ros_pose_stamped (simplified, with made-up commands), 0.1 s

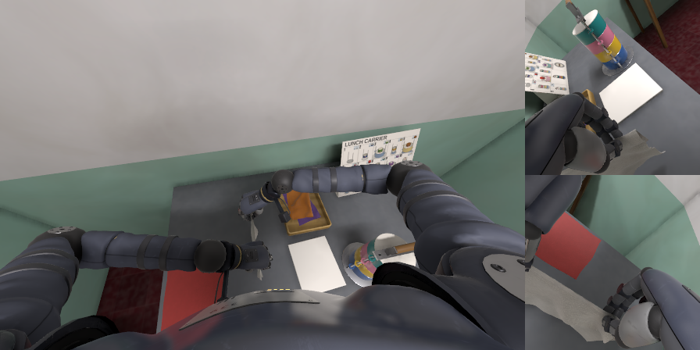R 381 -8 198, 0 2 -100, -3 100 2, 0, tips 15 42 123, 20 55 125, 5 56 124, -12 52 122, -28 54 109. L 213 -13 194, 0 -3 -100, -3 100 -3, 0, tips 15 -43 122, 21 -56 125, 4 -57 124, -13 -54 122, -28 -55 109. Base. Head -9 54. Camera 122 -11 831, 58 -9 -81, -15 -99 0
right_pose: {position: {x: 0.3811, y: -0.0085, z: 0.1984}, orientation: {x: 0.017, y: -1.000, z: -0.011, w: 0.001}}
right_gripper: {position: 0.0000}
right_thumb: {thumb_x: 0.0153, thumb_y: 0.0421, thumb_z: 0.1225}
right_index: {index_x: 0.0202, index_y: 0.0552, index_z: 0.1249}
right_middle: {middle_x: 0.0046, middle_y: 0.0562, middle_z: 0.1241}
right_ring: {ring_x: -0.0123, ring_y: 0.0519, ring_z: 0.1218}
right_little: {little_x: -0.0278, little_y: 0.0542, little_z: 0.1091}
left_pose: {position: {x: 0.2133, y: -0.0128, z: 0.1943}, orientation: {x: -0.015, y: 1.000, z: -0.013, w: 0.001}}
left_gripper: {position: 0.0000}
left_thumb: {thumb_x: 0.0150, thumb_y: -0.0432, thumb_z: 0.1222}
left_index: {index_x: 0.0211, index_y: -0.0561, index_z: 0.1246}
left_middle: {middle_x: 0.0037, middle_y: -0.0569, middle_z: 0.1243}
left_ring: {ring_x: -0.0128, ring_y: -0.0537, ring_z: 0.1219}
left_little: {little_x: -0.0277, little_y: -0.0549, little_z: 0.1092}
base: {forward: 0.0000, left: 0.0000, turn_left: 0.000}
head: {pan: -0.150, tilt: 0.950}

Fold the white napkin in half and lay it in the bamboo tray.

right_pose: {position: {x: 0.4142, y: -0.0106, z: 0.2043}, orientation: {x: 0.017, y: -1.000, z: -0.006, w: 0.002}}
right_thumb: {thumb_x: 0.0163, thumb_y: 0.0537, thumb_z: 0.1174}
right_index: {index_x: 0.0200, index_y: 0.0480, index_z: 0.1219}
right_middle: {middle_x: 0.0047, middle_y: 0.0538, middle_z: 0.1231}
right_ring: {ring_x: -0.0124, ring_y: 0.0519, ring_z: 0.1218}
right_little: {little_x: -0.0277, little_y: 0.0542, little_z: 0.1091}
left_pose: {position: {x: 0.2435, y: -0.0143, z: 0.2042}, orientation: {x: -0.015, y: 1.000, z: -0.013, w: 0.000}}
left_thumb: {thumb_x: 0.0169, thumb_y: -0.0538, thumb_z: 0.1178}
left_index: {index_x: 0.0205, index_y: -0.0485, index_z: 0.1217}
left_middle: {middle_x: 0.0040, middle_y: -0.0535, middle_z: 0.1228}
left_ring: {ring_x: -0.0126, ring_y: -0.0528, ring_z: 0.1215}
left_little: {little_x: -0.0276, little_y: -0.0548, little_z: 0.1092}
head: {pan: -0.150, tilt: 0.947}
